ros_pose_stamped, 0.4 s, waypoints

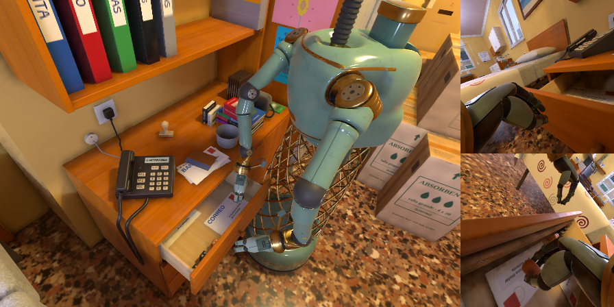R 268 40 84, -5 -11 -99, 42 90 -12, 19, tips 12 22 104, 18 53 105, 4 53 105. L 315 261 137, 41 -41 -82, -90 -32 -29, 5, tips 13 -30 105, 18 -48 106, 4 -49 106. Camera 457 605 874, -17 -71 -68, -98 16 7
right_pose: {position: {x: 0.2678, y: 0.0399, z: 0.0844}, orientation: {x: -0.216, y: -0.974, z: 0.061, w: 0.011}}
right_gripper: {position: 0.0187}
right_thumb: {thumb_x: 0.0119, thumb_y: 0.0215, thumb_z: 0.1041}
right_index: {index_x: 0.0179, index_y: 0.0526, index_z: 0.1050}
right_middle: {middle_x: 0.0037, middle_y: 0.0531, middle_z: 0.1053}
left_pose: {position: {x: 0.3148, y: 0.2611, z: 0.1366}, orientation: {x: 0.755, y: -0.581, z: 0.301, w: 0.041}}
left_gripper: {position: 0.0054}
left_thumb: {thumb_x: 0.0128, thumb_y: -0.0304, thumb_z: 0.1046}
left_index: {index_x: 0.0178, index_y: -0.0483, index_z: 0.1056}
left_middle: {middle_x: 0.0036, middle_y: -0.0486, middle_z: 0.1056}

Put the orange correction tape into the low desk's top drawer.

right_pose: {position: {x: 0.2677, y: 0.0395, z: 0.0471}, orientation: {x: -0.217, y: -0.974, z: 0.062, w: 0.011}}
right_gripper: {position: 0.0040}
right_thumb: {thumb_x: 0.0149, thumb_y: 0.0405, thumb_z: 0.0980}
right_index: {index_x: 0.0173, index_y: 0.0405, index_z: 0.1003}
right_middle: {middle_x: 0.0035, middle_y: 0.0463, middle_z: 0.1030}
left_pose: {position: {x: 0.3146, y: 0.2608, z: 0.0992}, orientation: {x: 0.755, y: -0.581, z: 0.301, w: 0.041}}
left_gripper: {position: 0.0051}
left_thumb: {thumb_x: 0.0128, thumb_y: -0.0306, thumb_z: 0.1047}
left_index: {index_x: 0.0178, index_y: -0.0479, index_z: 0.1059}
left_middle: {middle_x: 0.0036, middle_y: -0.0483, middle_z: 0.1056}
